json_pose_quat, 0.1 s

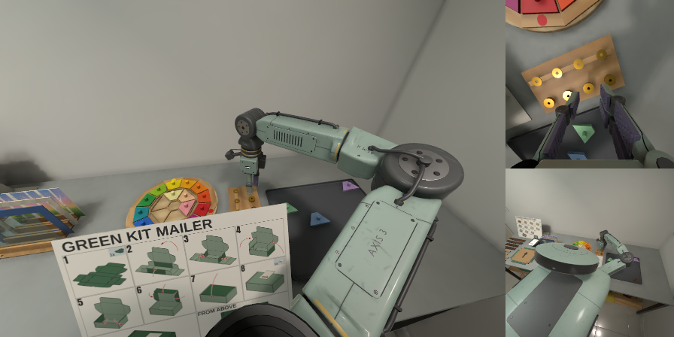R 697 73 889, 0 1 -100, 100 -10 0, 34. Base. Camera 241 11 1354, 76 10 -64, 12 -99 0
{"arm": {"position": [0.697, 0.073, 0.889], "rotation": [0.003, -0.741, -0.672, -0.002], "gripper": 0.034}, "base": [0.000, 0.000, 0.000]}

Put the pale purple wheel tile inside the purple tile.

{"arm": {"position": [0.714, 0.021, 0.889], "rotation": [0.002, -0.736, -0.677, -0.001]}}
